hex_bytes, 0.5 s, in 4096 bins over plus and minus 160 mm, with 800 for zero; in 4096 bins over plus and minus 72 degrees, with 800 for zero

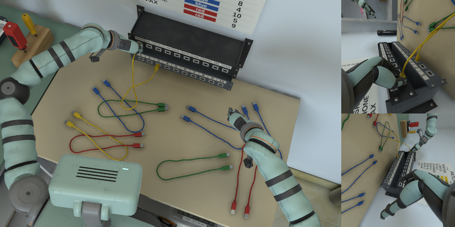R 259 974 440, 43 74 52, -77 0 64, 60, tips 13 -11 103, 13 88 104, 5 37 62. L -88 1013 739, 24 73 64, -94 2 34, 1, tips 17 -32 104, 14 -52 105, 5 -38 53. Base. Camera 1219, 3 91 42, 100 -3 0

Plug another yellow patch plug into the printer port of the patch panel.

91A76279B9577F59578898038DF80D7F874281480080080084E7DA7C2800800800F4F80098E8C37C16708CC800800800804801800
